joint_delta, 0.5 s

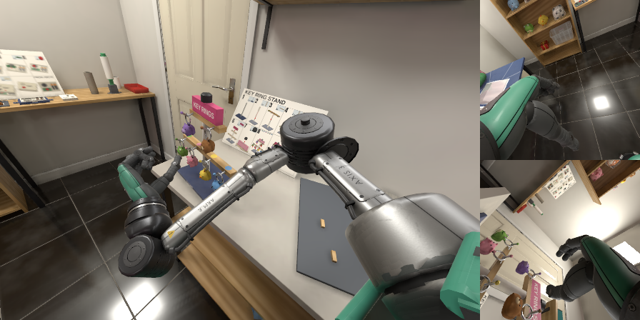R joints 109 25 -116 123 -14 -107 11, 547 -73 986, 71 -66 25, 69 73 -1, 58, tips 15 10 124, 23 83 125, 6 83 125, -10 40 66, -22 39 59. L joints 96 141 -39 127 115 -85 35, 252 463 1117, 11 -17 -98, -82 -57 1, 96, tips 15 12 123, 21 -106 124, 4 -106 125, -13 -107 122, -28 -104 102. Torso joints 162. Base. Head -31 23. Camera 184 -48 1220, 68 -47 -56, -50 -86 12

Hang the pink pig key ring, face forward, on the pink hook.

R511512483568475488502501t500500500m500500500r500500500l500500500 L500500503498501498499500 T499 B500500500
